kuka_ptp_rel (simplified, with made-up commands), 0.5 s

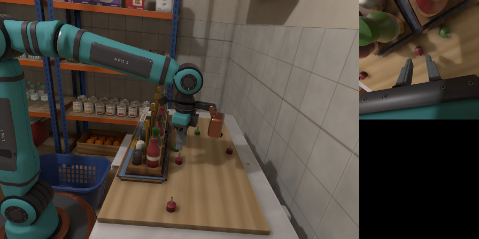R joints -2 -3 105 0 78 16, 619 16 95, 0 0 -100, 25 97 0, 29. Camera 603 -657 472, 0 92 -39, 99 4 9

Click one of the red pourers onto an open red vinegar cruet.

PTP_REL {A1 -0.04, A2 0.13, A3 0.30, A4 0.00, A5 -0.25, A6 0.18}
